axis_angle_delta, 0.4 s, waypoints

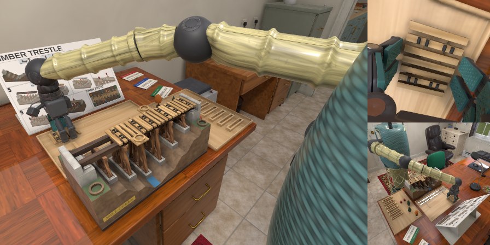R 856 317 27, 0 0 -100, 98 18 0, 80. Base. Camera 111 330 525, 64 -50 -58, -59 -81 4

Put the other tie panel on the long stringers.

position: -0.1 0.1 -0.1; gripper: 6.4
base: 0.0 0.0 0.0
